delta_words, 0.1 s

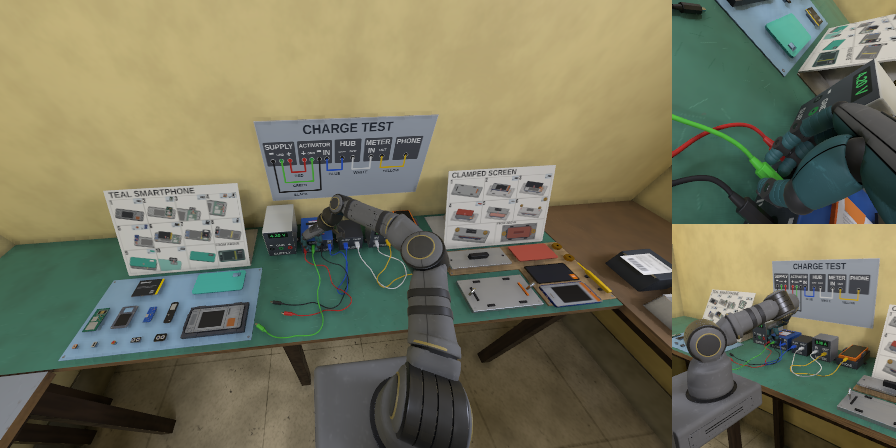R -86 640 535, -1 100 1, -100 0 -8, 11, tips 13 27 104, 20 50 105, 5 51 105. Base. Head -6 44. Camera 690, 0 70 72, 100 0 0

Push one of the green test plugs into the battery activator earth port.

R right 1 down 3 tipaway 0 close 5t499501500i500495500m500496500 B500500500
